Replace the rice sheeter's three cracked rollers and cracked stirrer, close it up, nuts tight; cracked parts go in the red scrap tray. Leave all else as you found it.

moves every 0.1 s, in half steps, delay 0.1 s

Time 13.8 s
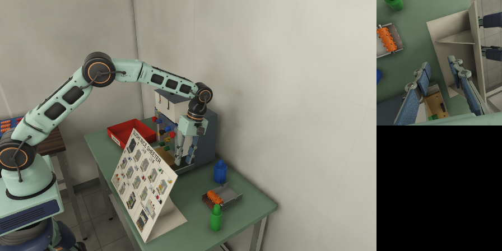C529 R490645453473596488418471451040e430551434

R423454554487500519500
R420462553486498518500e476496542
R422474549486496518500
R431488538489494515500
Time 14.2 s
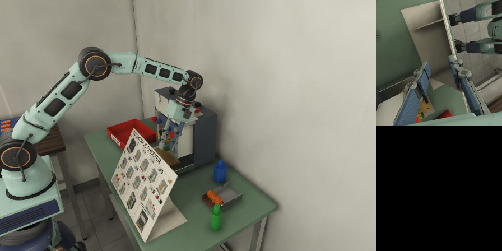C529 R475638463463591479422458453040e426549440

R449498522491496511500
R471504511495498506500
R486508505
hold
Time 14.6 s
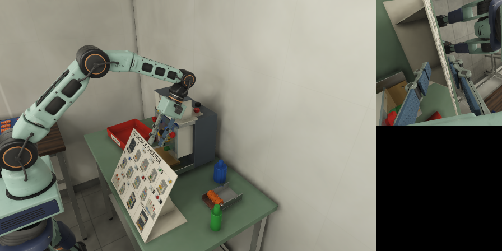C529 R466638468458587473427450454040e423549445

hold
hold
hold
R498504497
R494510495
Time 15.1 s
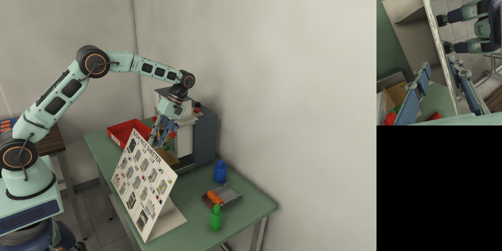C529 R466638467458587473427450454040e423549445

R488520494
R481530491
R479536488
R479538488
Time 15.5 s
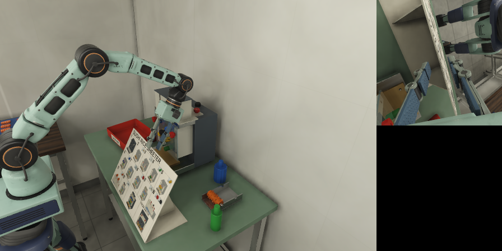C529 R462643466458587473427450454040e422548444

R483532490
R487524492
R492514493
R496508495
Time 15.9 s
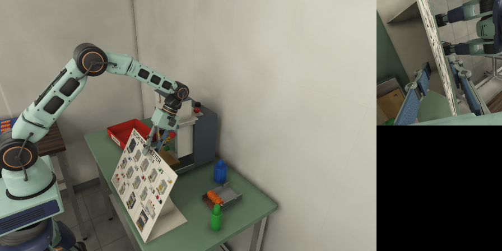C529 R459649464458587473427450454040e421547444

R499504498
hold
hold
R500500500500500500460
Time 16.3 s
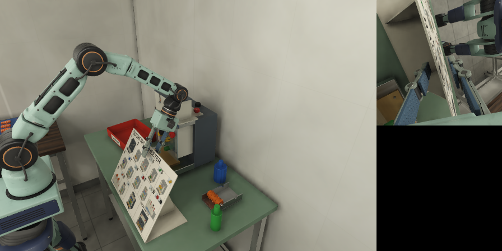C529 R459650463458587473427450454040e421547444

hold
hold
hold
hold
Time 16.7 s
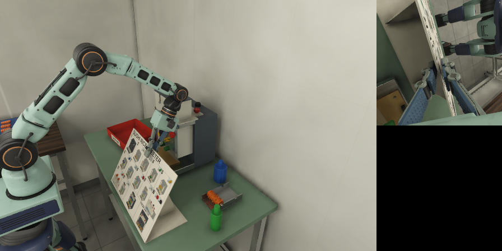C529 R459650463458587473427450454003e421547444

hold
hold
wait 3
R500494500
R500488500
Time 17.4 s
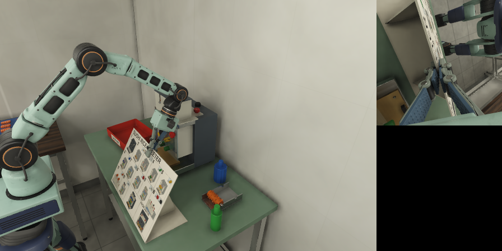C529 R459650463458587473427450454002e421547444

R502478496
R507474490
R519474471
R531480455
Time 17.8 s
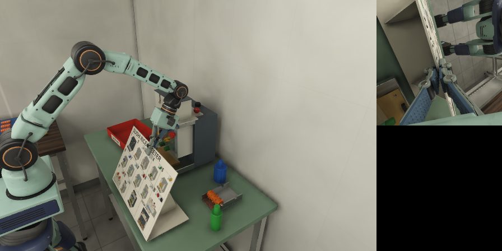C529 R460646462458587474427451454002e421545442

R545486435
R551494424
R556498417498500501500
R556498417
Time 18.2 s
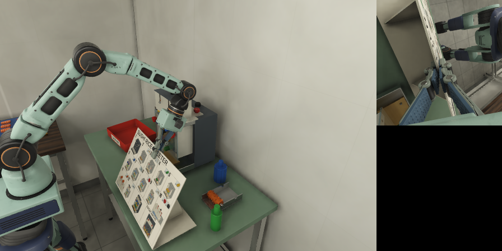C529 R468643449458587474427450454002e424546437

R555498416
R555498416
R556498417
R554500418
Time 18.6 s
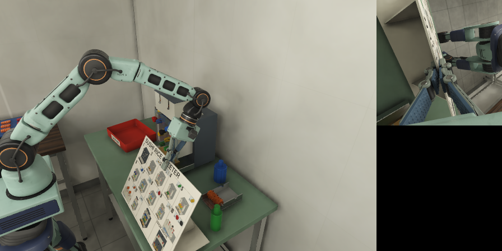C529 R482643429457587474427450454002e432552429

R549504425
R543508434e529532482
R530518456
R518524474
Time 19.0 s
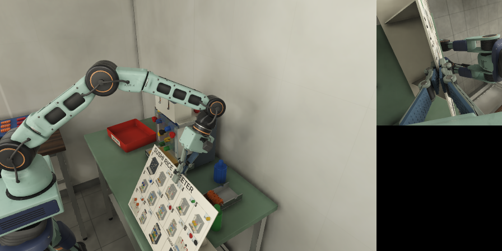C529 R491644415457587474427450454002e437557424

R508524487
R502518496
R498512501
R500506503
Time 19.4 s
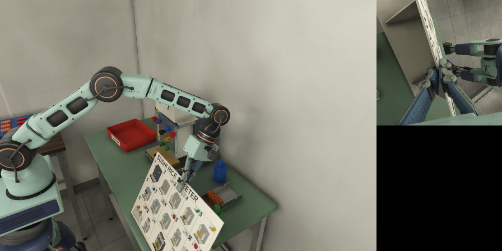C529 R493649411458587473427450454002e440560423

hold
hold
R500498500500500500500
hold
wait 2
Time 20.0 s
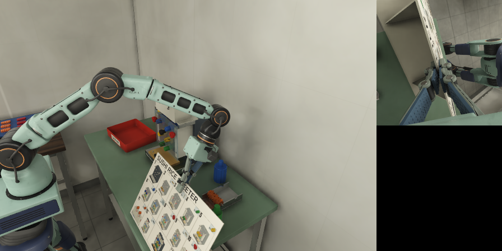C529 R493650411457586473427449454002e440561423

R500500500500500500534
hold
hold
hold
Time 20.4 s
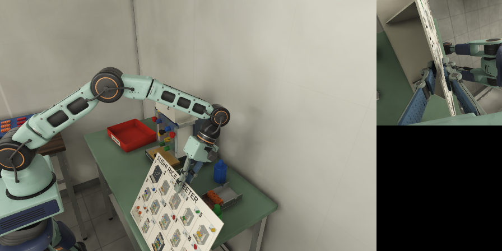C529 R493650411457586473427450454023e440561423

hold
hold
R500498500
R504490502
R509476506
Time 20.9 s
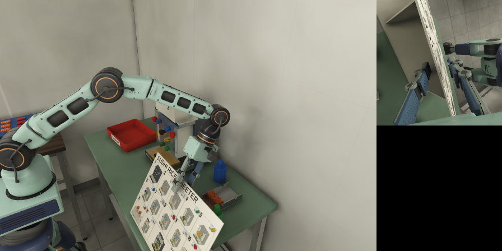C529 R493650411457586473427449454040e440561423

R512458513502498499500
R513444525502494499510
R511436542502486496500
R506436560504478492500
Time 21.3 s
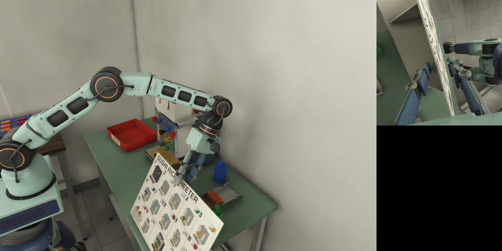C529 R496640415459587472428451451045e439559425

R498436576507470490500
R492440585509464489500
R492442587509462489500
R490442589509462489500
